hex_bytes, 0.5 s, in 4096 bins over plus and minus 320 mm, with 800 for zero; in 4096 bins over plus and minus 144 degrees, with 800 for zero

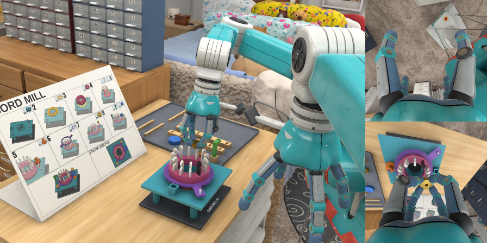R 59 453 815, -11 99 -9, -90 -14 -41, 19, tips 0 -15 123, 16 0 123, 0 18 123, -17 0 123. L 177 335 438, 0 100 0, -9 0 100, 126, tips 0 73 123, 73 0 123, 0 -73 123, -73 0 123. Base. Camera 1380, 2 44 90, 100 -5 0

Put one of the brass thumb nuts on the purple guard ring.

93F82C92681583A652F76800800800800800800800800800800800800800800800800800800000800800800800800800800800800800800800800800800
